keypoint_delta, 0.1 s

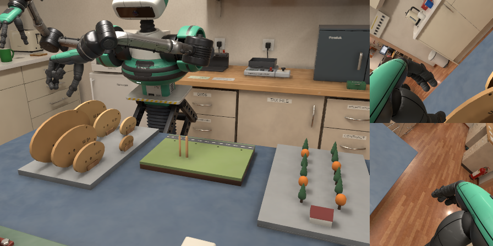R -660 129 1257, -1 100 0, -36 0 -93, 96, tips 15 -12 123, 21 106 124, 4 106 125, -13 107 122, -28 104 102. L -370 229 927, -36 92 -13, 87 28 -40, 42, tips 15 -18 124, 24 -75 125, 6 -76 125, -10 -40 66, -21 -39 60. Base. Camera 453, -1 35 94, 100 2 0

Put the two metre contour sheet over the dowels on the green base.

R500500500 L500513500496498501504501498t500500500i500501500m500501500r500500500l501500500 B500500500
